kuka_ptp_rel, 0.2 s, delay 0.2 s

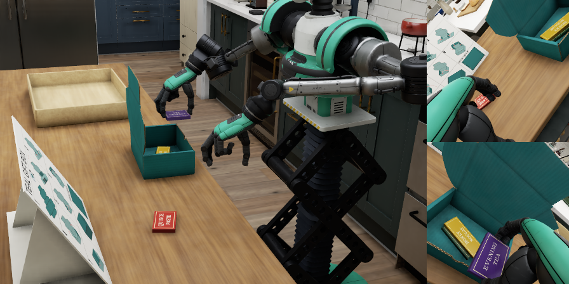R joints 52 32 -53 122 28 -101 60, 460 -65 991, 0 0 -100, 100 -1 0, 67, tips 15 6 125, 23 89 126, 6 88 125, -10 43 56, -22 42 51. L joints 37 95 -41 129 74 -46 23, 419 294 981, 0 0 -100, -94 34 0, 74, tips 15 -2 124, 23 -91 126, 7 -91 126, -10 -40 66, -22 -39 60. Torso joints 294. Base. Camera 844 1466 1552, -29 -88 -39, -95 30 2

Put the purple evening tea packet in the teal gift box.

R: PTP_REL {A1 1.13, A2 -3.16, A3 -1.45, A4 -4.65, A5 -1.45, A6 1.43, A7 -0.50}
R: GRIP(52.7)
L: PTP_REL {A1 0.24, A2 -5.04, A3 0.87, A4 -4.77, A5 -0.61, A6 -2.67, A7 -2.51}
L: GRIP(72.9)
L: SET_thumb({thumb_x -0.1, thumb_y -0.9, thumb_z 0.0})
L: SET_index({index_x 0.0, index_y 1.2, index_z 0.0})
